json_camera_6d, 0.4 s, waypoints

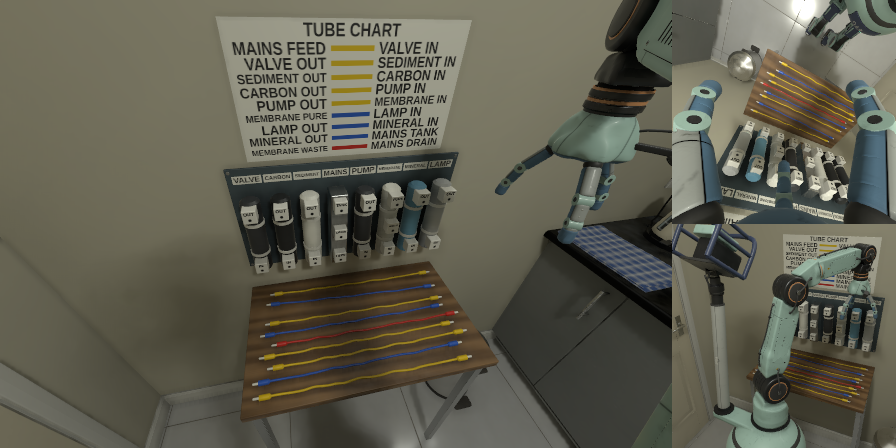R 365 -30 423, 0 81 59, -99 8 -11, 142, tips 0 -82 147, 71 41 147, -71 41 147. Base. Head -8 36. Camera 1547, 0 -81 -59
{"arm": {"position": [0.365, -0.030, 0.423], "rotation": [0.136, 0.583, -0.801, -0.991, 0.080, -0.109], "gripper": 0.142, "thumb": [0.000, -0.082, 0.147], "index": [0.071, 0.041, 0.147], "middle": [-0.071, 0.041, 0.147]}, "base": [0.000, 0.000, 0.000], "head": [-0.135, 0.631]}

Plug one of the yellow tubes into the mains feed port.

{"arm": {"position": [0.365, -0.026, 0.428], "rotation": [0.101, 0.586, -0.804, -0.995, 0.060, -0.081], "gripper": 0.136, "thumb": [0.000, -0.073, 0.147], "index": [0.063, 0.036, 0.147], "middle": [-0.063, 0.036, 0.147]}, "base": [0.000, 0.000, 0.000], "head": [-0.140, 0.629]}
